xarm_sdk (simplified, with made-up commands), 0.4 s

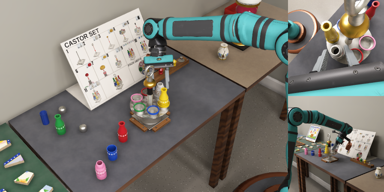R 572 331 131, -55 20 -81, 34 94 0, 44. Camera -358 830 1009, 68 -31 -66, -43 -90 -2
arm.set_servo_cartesian([572.0, 331.4, 131.4, 179.9, -35.8, 160.1])
arm.set_gripper_position(343)

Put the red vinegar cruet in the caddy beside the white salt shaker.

arm.set_servo_cartesian([579.0, 328.9, 187.8, 179.9, -35.8, 160.4])
